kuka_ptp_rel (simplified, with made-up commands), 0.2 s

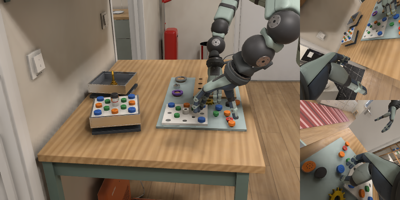R joints 119 26 39 116 10 -10 -90, 404 -36 56, 0 -1 -100, 5 100 -1, 31, tips 13 18 104, 20 62 105, 5 62 105, -9 34 56. L joints 143 0 -59 124 -68 -7 -49, 415 339 183, 1 0 -100, -90 44 -1, 81, tips 13 10 103, 18 -89 104, 3 -89 105, -11 -90 102. Torso joints 734. Base. Camera 439 1123 563, 17 -90 -40, -98 -16 -5

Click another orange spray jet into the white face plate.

R: PTP_REL {A1 2.53, A2 4.35, A3 -2.61, A4 8.80, A5 0.09, A6 5.68, A7 -0.68}
R: GRIP(32.3)
